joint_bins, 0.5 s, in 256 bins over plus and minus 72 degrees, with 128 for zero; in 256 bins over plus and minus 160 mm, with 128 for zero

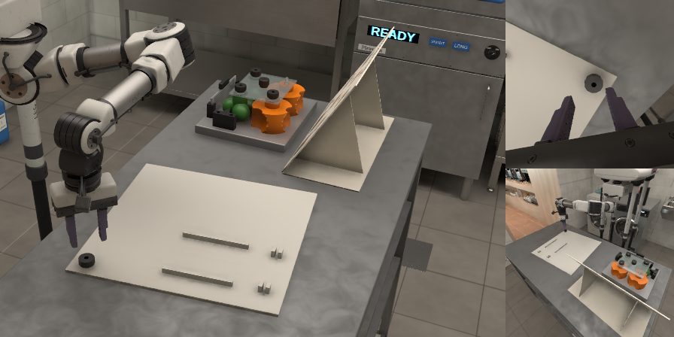R joints -18 107 90 114 74 84 -51, 580 -284 951, 0 1 -100, -69 -72 -1, 44. Torso joints 621. Base. Camera 1216 -1181 1760, -28 81 -52, 93 36 5

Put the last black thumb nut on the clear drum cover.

130 127 130 127 129 127 127 103 128 128 128 128
